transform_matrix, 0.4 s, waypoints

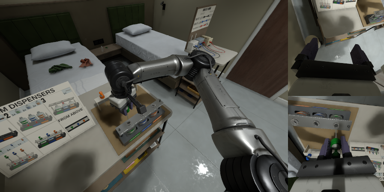R 447 -212 251, 0 0 -100, -12 99 0, 28. L 335 398 327, 61 -48 -63, -57 -82 7, 94. Base. Head -49 47. Camera 212 -60 623, 44 -51 -74, -76 -66 0
right matrix: -0.993 -0.115 0.001 0.447 -0.115 0.993 -0.002 -0.212 -0.001 -0.002 -1.000 0.251; gripper: 0.028
left matrix: 0.552 -0.566 0.612 0.335 -0.315 -0.821 -0.476 0.398 0.772 0.070 -0.632 0.327; gripper: 0.094
base: 0.000 0.000 0.000
head: -0.857 0.826

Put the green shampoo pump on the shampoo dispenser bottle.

right matrix: -0.992 -0.123 -0.001 0.448 -0.123 0.992 0.001 -0.211 0.001 0.002 -1.000 0.197; gripper: 0.000
